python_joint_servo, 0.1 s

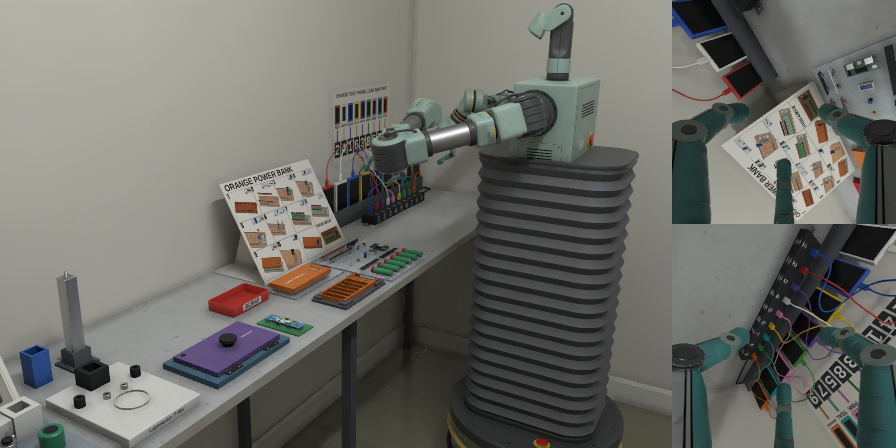R joints 77 47 -76 137 88 -119 124, 490 -187 249, 62 1 -79, 79 0 62, 80, tips 0 -48 147, 42 24 147, -41 24 146. L joints 70 45 -68 138 92 -127 126, 488 186 250, 62 0 -79, -79 0 -62, 80, tips 0 48 147, 42 -24 146, -42 -24 147. Torso joints 386. Base. Camera -471 1924 679, 52 -80 -29, -84 -54 0
right.servo_j([1.337, 0.816, -1.333, 2.395, 1.539, -2.072, 2.157])
right.gripper.move(0.080)
right.move_thumb(0.000, -0.048, 0.147)
right.move_index(0.042, 0.024, 0.147)
right.move_middle(-0.041, 0.024, 0.146)
left.servo_j([1.226, 0.783, -1.189, 2.403, 1.607, -2.219, 2.191])
left.gripper.move(0.080)
left.move_thumb(0.000, 0.048, 0.147)
left.move_index(0.042, -0.024, 0.146)
left.move_middle(-0.042, -0.024, 0.147)
torso.move(0.386)
base.move(0.000, 0.000, 0.000)

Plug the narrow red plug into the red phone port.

finish()
